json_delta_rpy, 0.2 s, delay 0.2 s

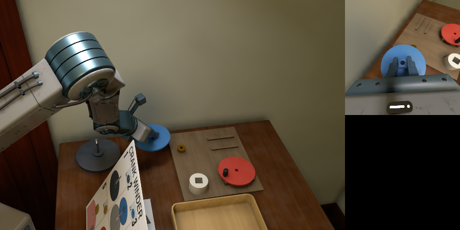R 609 -228 126, 66 -30 -69, -38 -92 3, 21. Base. Camera -153 -577 924, 71 26 -65, 37 -93 3

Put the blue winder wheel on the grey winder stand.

{"arm": {"position": {"x": -27.0, "y": 23.5, "z": 0.9}, "rotation": {"roll": 0.6, "pitch": 0.0, "yaw": 2.2}, "grip": 0.00}}
